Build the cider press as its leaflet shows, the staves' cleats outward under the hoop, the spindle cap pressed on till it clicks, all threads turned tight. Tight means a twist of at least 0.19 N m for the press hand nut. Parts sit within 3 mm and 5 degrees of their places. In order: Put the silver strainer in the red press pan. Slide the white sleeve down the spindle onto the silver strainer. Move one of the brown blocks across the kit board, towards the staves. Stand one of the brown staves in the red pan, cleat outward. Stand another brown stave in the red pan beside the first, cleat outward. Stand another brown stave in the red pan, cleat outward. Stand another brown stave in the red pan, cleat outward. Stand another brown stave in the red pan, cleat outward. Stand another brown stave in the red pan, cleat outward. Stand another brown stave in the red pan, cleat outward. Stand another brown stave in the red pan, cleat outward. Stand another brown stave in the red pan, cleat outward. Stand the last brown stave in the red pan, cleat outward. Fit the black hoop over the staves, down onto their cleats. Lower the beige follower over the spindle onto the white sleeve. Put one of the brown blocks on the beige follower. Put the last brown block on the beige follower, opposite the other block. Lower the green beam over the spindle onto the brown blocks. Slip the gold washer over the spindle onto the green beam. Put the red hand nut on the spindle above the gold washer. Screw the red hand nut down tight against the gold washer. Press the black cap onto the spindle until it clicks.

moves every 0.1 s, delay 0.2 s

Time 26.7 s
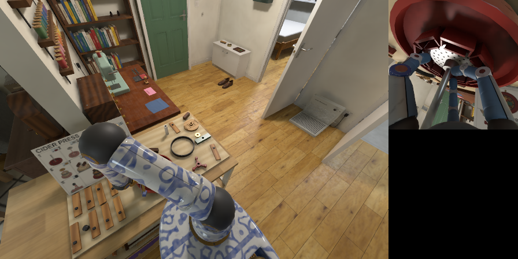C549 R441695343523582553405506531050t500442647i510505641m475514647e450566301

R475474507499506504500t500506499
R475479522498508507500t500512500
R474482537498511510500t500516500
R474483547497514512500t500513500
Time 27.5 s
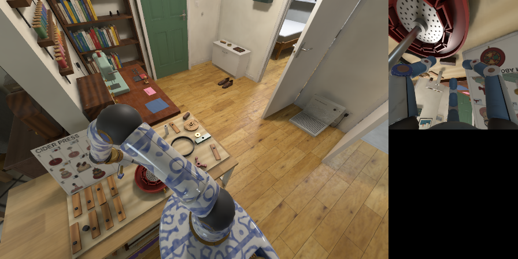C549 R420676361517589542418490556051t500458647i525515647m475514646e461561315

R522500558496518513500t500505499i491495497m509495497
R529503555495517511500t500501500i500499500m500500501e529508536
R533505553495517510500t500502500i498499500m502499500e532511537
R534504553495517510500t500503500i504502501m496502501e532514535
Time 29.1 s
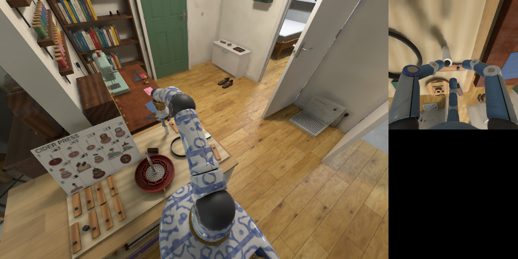C549 R451679426498599514485486598041t500471646i525514647m475514646e490584354

hold
R501506497
R502513494
R502516494
R502515495
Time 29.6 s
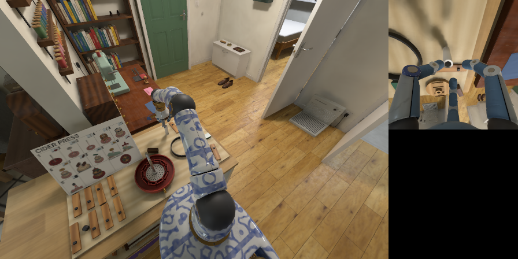C549 R451682425498599514485486598041t500471646i525514647m475514646e490584354

R502514497
R501512499
R500507500
hold
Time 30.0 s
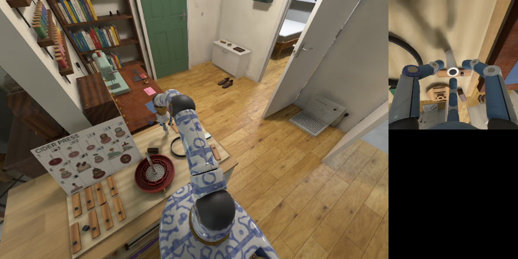C549 R452688423498599514485486598041t500471646i525514647m475514646e490586354

hold
Rt500502500i498499500m502499500
Rt500504500i496498500m504498500
Rm504498500
Rt500504500i496498500m504498500
Rt500504500i496498500m504498500
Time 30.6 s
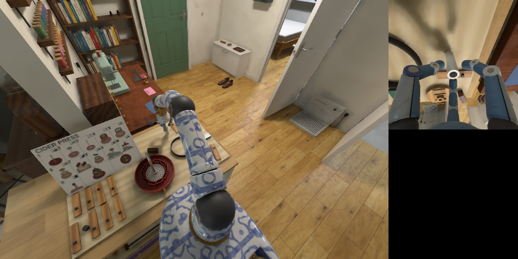C549 R451688423498599514485486598038t500473646i523513647m477513646e490587354

Rt500504500i496497500m504498500
Rt500504500i496497500m504498500
Rt500504500i496497500m504498500
Rt500504500i495498500m504497500
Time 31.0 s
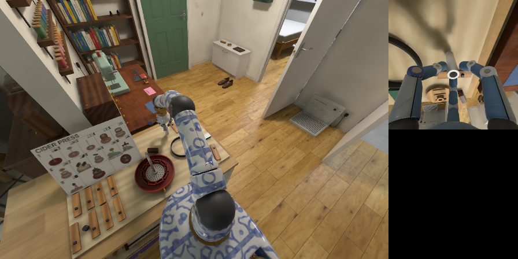C549 R451688423498599514485486598027t500478646i519511647m481511647e490587354

Rt500499500i495498500m502499500
Rt500502499i496498498m504498498
Rt500505498i493496496m508496496
Rt500508497i492495495m510495495
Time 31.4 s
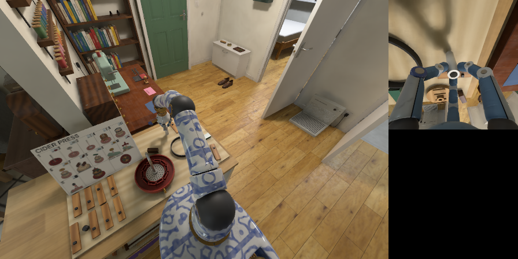C549 R451688423498599514485486598021t500480647i515509647m484509647e490587354

Rt500506497i493496496m507496496
R500498500m507496496
R500490500t500505498
R500479499m508496496
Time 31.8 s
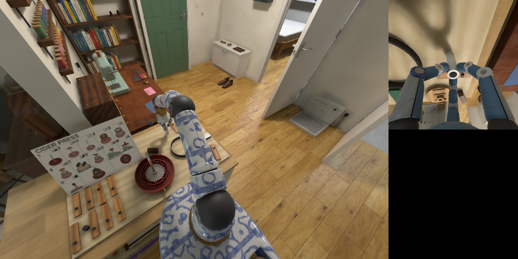C549 R451688423498599514485486598019t500481646i514508646m485508646e490587354

R500469494500502500500t500506498
R499463486500503500500i493495496
R498460475500505500500t500507497i492495496m509496496
R497459466499507500500t500508497i491494495m510495496
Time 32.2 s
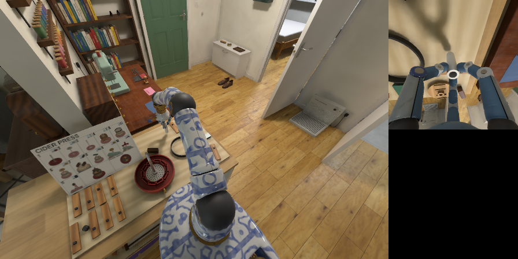C549 R451681422498599514486486598019t500481646i514508646m485508646e491581352

R497457460499509499500m510495495e504456471
R497457458499510499500
R497456458499510500500
R497456458499509500500
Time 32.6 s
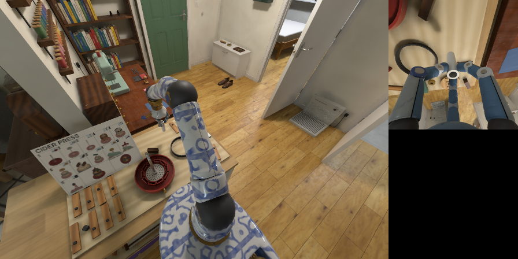C549 R450662407500599515497485599019t500481646i514508646m485508646e493558338

R497456458498509500500
R496456457498509499500
R496456458499510499500
R496458457499510500500
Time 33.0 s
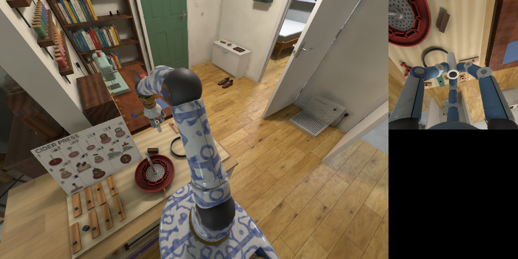C549 R449645392501599515509485598019t500481646i514508646m485508646e495547326

R496464452499510500500
R496472448499510499500
R496484446499509499500
R497493449499508499500
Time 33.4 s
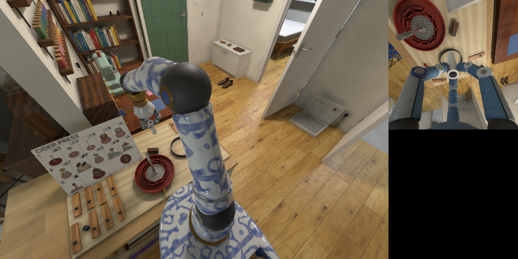C549 R448628373503599514523485596019t500481646i515508646m485508646e498537309

R497498460499506500500
R498500472499504500500
R499501486
R499500495499501500500
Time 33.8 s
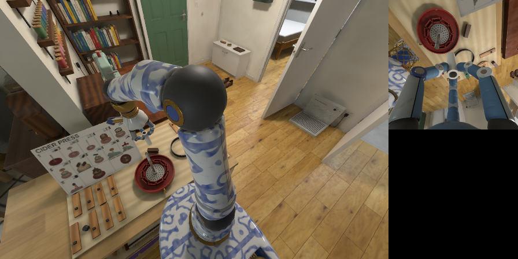C549 R447624353505599514534485593019t500481646i515508646m485508646e502532296

hold
hold
hold
hold
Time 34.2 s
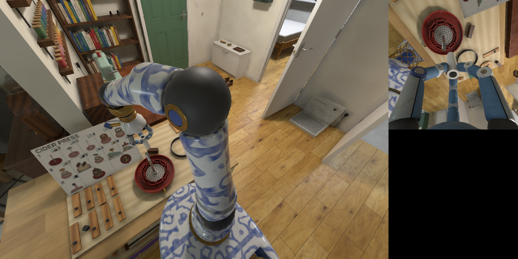C549 R446624349505599513536486592019t500481646i515508646m485508646e502532294

hold
R497502493497500501500t500508496i491494495m509495496
R495504487495500502500
R495509489
R498512495498500501500
R499512498
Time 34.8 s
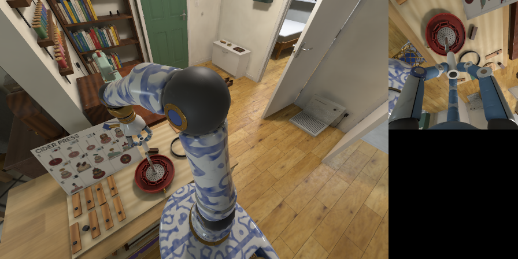C549 R445626346504600509536490593019t500482646i514508646m485508646e502532295

R500509500
R500505500
hold
R500500500
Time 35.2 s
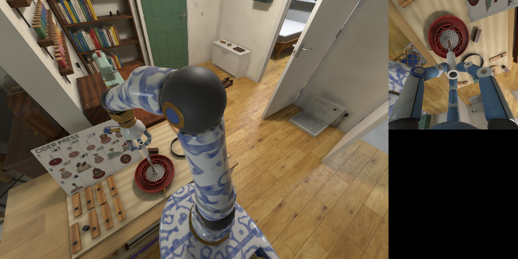C549 R445630345503600508536492593019t500482646i514508646m485509646e501532296

hold
R500501500
R500509500502500499500
R500518500503500499500
R499526499505500498500
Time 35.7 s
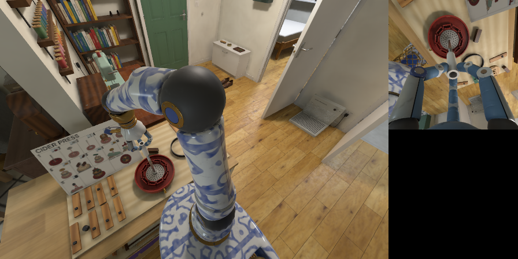C549 R445632345504600509537491593019t500482646i514508646m485509646e500532297

R499530499508500497500
R499529498511500495500
R499527498514500495500
R499525498516499495500
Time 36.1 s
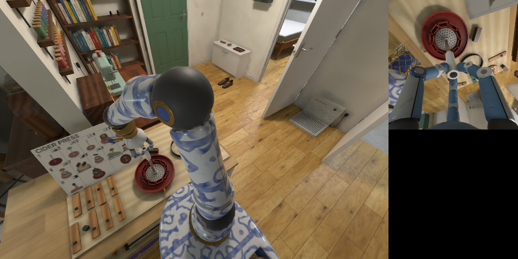C549 R445644345509598519536479591019t500482645i514508646m485509646e495534299

R499525498516499494500
R499526498515500494500i491492495m510493495e472512503
R499529498515500495500
R500530499512500496500
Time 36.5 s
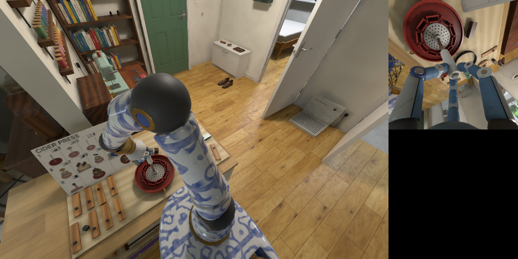C549 R444654345517590540532457584019t500483645i515509647m484510647e485538300

R500531500508500497500
R501532501t500505499i490492494m512492493
R501531501502500500500
R501528501
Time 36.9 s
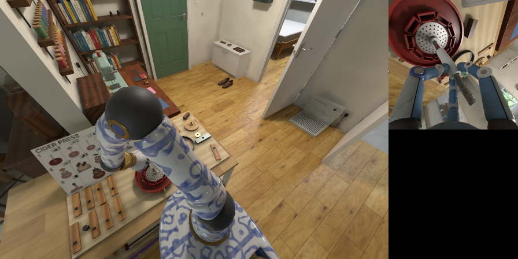C549 R444666345520584550530446579020t500483644i515508647m483510647e475543301

R501524501
R501518501
R501513501
R501507501
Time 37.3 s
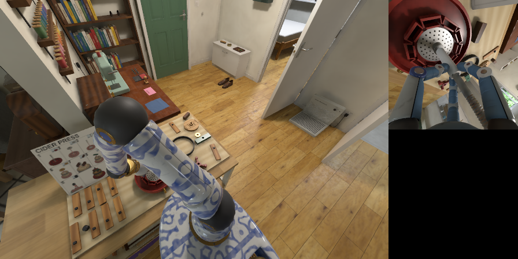C549 R444677345520584550530446578020t500483644i515508647m483509647e466550303

hold
Rt500502500
hold
Ri490491494m511491494
Rt500493504i498497499m503496499
Rt500476509i519509506m483508505
Rt500454508i539521505m458522504
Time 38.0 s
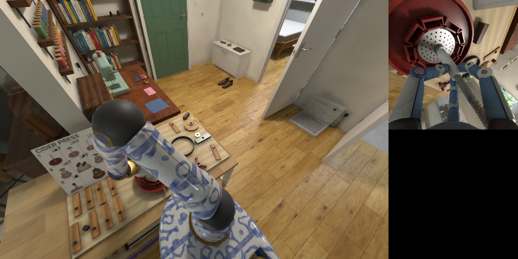C548 R444678345520584551530446578020t500484644i515510647m484512647e464552303

Rt500446499i543525502m454525501
Rt500465496i536521495m464520495
Rt500479495i523514494m479512494
Rt500491497i513508495
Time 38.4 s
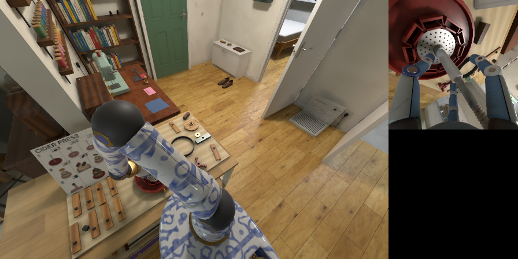C549 R445679345520584551530445578113t500432651i553530652m444532652e463552303

Rt500494498
Rt500496498
Rt500497499
R499499499t500506500i498499500m502499500
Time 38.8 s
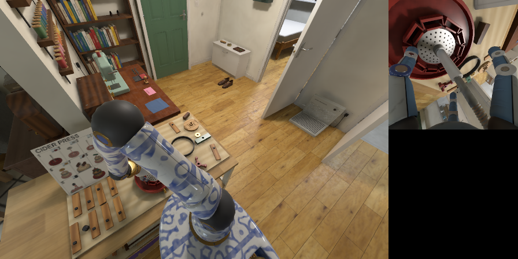C549 R445679345520584551530446578142t500418647i570541647m430540647e463552303

R496496491t500513500i492496500m507496499
R493492483t500513500i489494500m510494500
R488490476t500510500i490494500m509495500
R481489475498500500500t500506500i490494500m510494500
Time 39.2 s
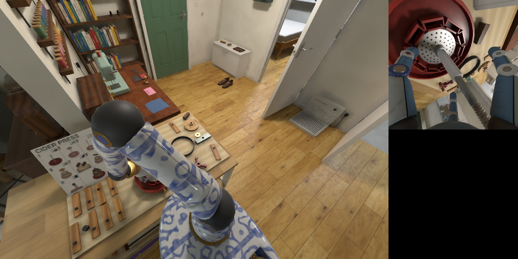C549 R444679343520584551530446578139t500424647i567539647m433539647e464552302

R471492483496500501500t500505500i490494500m510495500e500501502
R463495494494500502500t500505500i490494500m509495500e497506511
R458499504492500503500t500506500i490494500m510494500
R457501511490500504500t500507500i490494500m510494500
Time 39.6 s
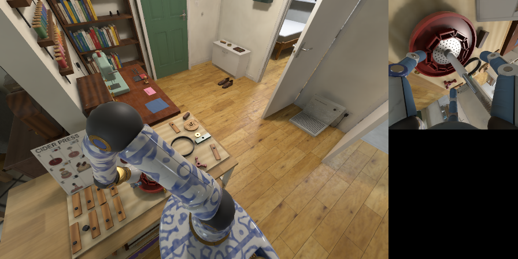C548 R434674334519586548531449580108t500436647i552530647m447531647e463552301

R466503522490500505500t500508500i490494500m510494500
R478505532490500505500t500508500i490494496m510494497
R490507545490500505500t500508500i490494492m510494493
R499509554490500505500t500508500i496498496m504498497
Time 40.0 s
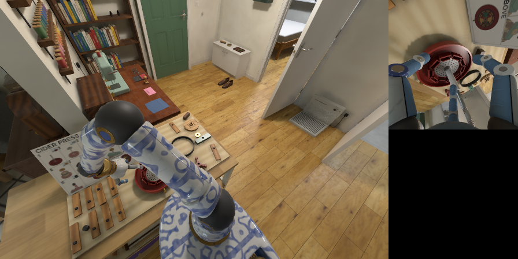C549 R418676340515592535533462586084t500445647i540523647m458524647e462557311

R508509557490500505500t500509498i497499496m504498495
R515509555490499505500t500512493e527517546
R526507546490499505500t500503499i497498498m503498498
R536506537490500505500t500504502i494496497m507496497
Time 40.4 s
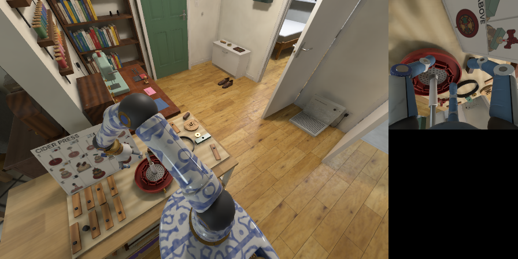C549 R417679358510597523536475590067t500454646i533519641m466520642e467562324

R545504526490500504500t500502497i500500499m500500499
R547504519491500504500t500503498i500499500m501500500
R539502513493500503500t500503498i498499500m502499500
R527501508495500502500t500500497i502501500m498501500
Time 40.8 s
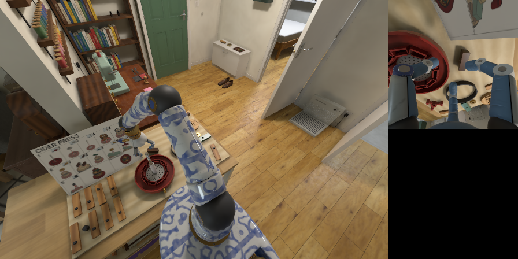C549 R433682375503600506536493593055t500462643i529517638m471517638e486565341

R513501503t500500497
Rt500500497
hold
hold
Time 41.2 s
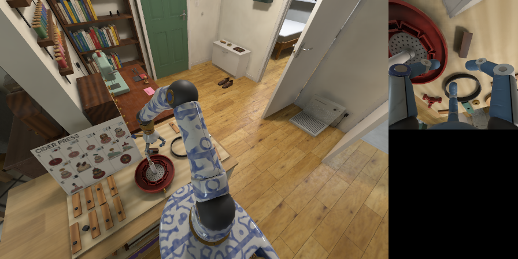C549 R443682377500600500536500593057t500463639i531518638m469518638e492565343

B500497500
B500488500
B500476501
B501464501
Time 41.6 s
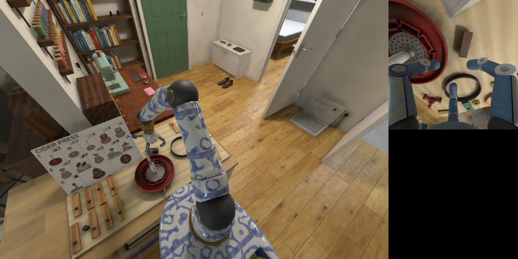C548 R443682377500600501536499593057t500463638i532518638m468518638e494565344

B501456501
B500450501
R501499500 B500447501
B501447501
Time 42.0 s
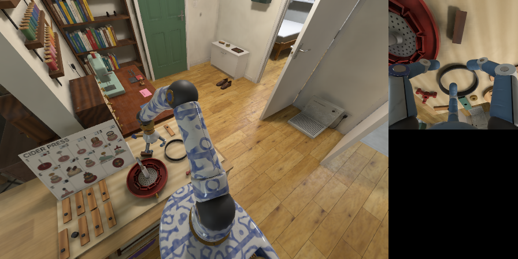C549 R443683377500600500536499593057t500463638i532518638m468518638e492565343

B501451501
B500459501
B500468501
B500481500
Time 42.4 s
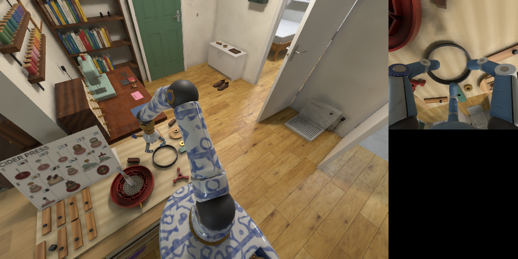C549 R443682377500600500536500593057t500463638i532518638m468518638e494565344

hold
hold
R499500499
hold
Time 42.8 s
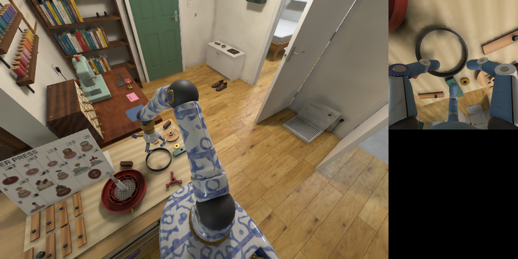C549 R443682377500600500536500593057t500463638i532518638m468518638e492565343

hold
hold
hold
hold
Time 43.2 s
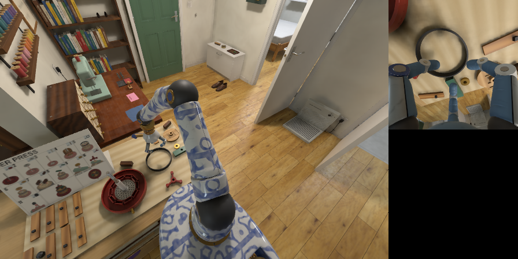C549 R443682377500600500536499593057t500463638i532518638m468518638e492565344

Rt500498501i501501501m499501501
Rt500491505i508505506m493504505
Rt500474510i522513510m478513510
Rt500466508i528516508m471516508
Rt500470503i526515503m474515503
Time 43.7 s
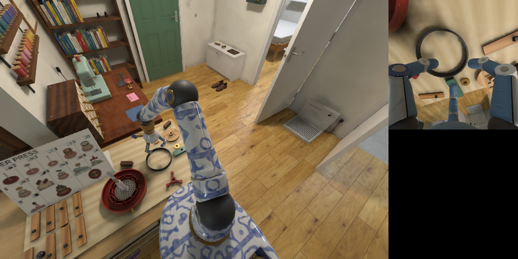C549 R443682377500600500536499593079t500452645i541524645m460524644e492565343

hold
Rt500493499i510506498m490506498
Rt500495499i506503499m493504499
Rt500496499i504502499
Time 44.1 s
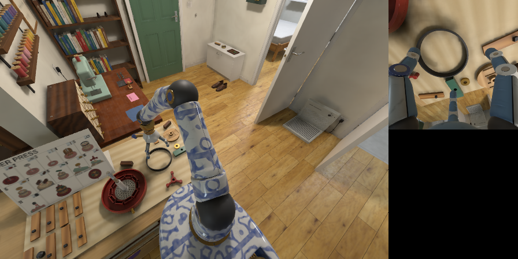C549 R443682377500600500536499593139t500422648i567539648m433538648e492565343

Rt500496499
R496500499500499500500t500509500i496498500m504497500
R488502496499497500500t500513500i491495500m510494500
R475505491498493500500i490494500m510495500
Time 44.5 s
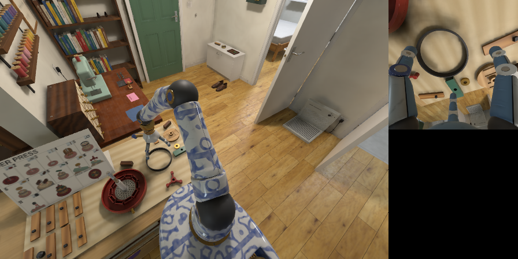C549 R442682377500600500536499593142t500420647i570540647m430540647e492565344

R461508486497490500500t500508499i491495499m509495499
R451510483497487500500t500506499i491495499m509495499
R445511481496486501500t500505500i490495500m509495500
R444511481496485501500t500505500i489494500m510494500e469534501
